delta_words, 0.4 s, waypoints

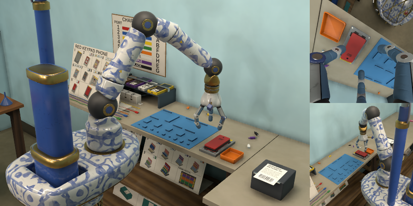R 233 715 1448, 1 100 1, -75 0 66, 81, tips 0 -47 147, 43 25 147, -42 24 146. Base. Camera 838, 0 39 92, 100 0 0

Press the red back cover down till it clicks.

R left 41 up 41 near 24 tipleft 1 close 1t500499500i499500500m500500500 B500500500
